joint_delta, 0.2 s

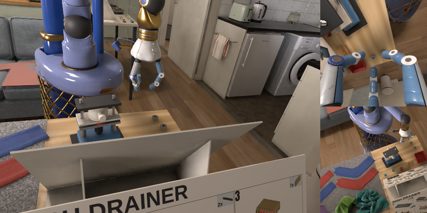R joints 24 19 34 108 -13 57 -91, 475 32 970, 0 -1 -100, -30 95 -1, 42, tips 0 -29 146, 25 15 146, -25 15 146. Torso joints 503. Base. Camera 980 -381 1285, -61 61 -52, 65 75 12

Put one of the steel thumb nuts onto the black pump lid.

R445550509518460445516498t500499500i499500500m500500501 B500500500
